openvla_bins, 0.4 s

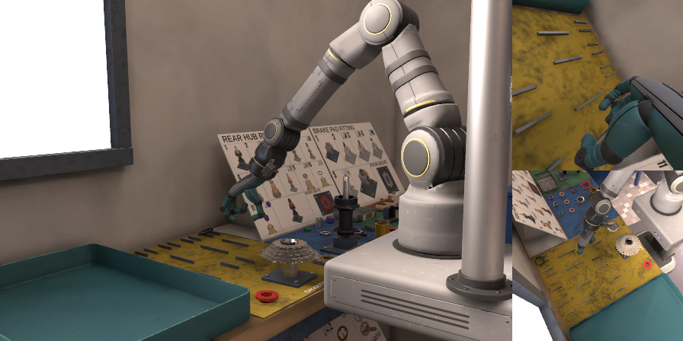R -27 116 1150, 11 99 12, -93 6 37, 24, tips 13 14 91, 14 64 92, 6 36 62. Camera 1147, -1 -99 -13

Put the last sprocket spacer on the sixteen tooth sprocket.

109 133 162 134 185 141 81 128 127 128 127 129 128 128 128 128
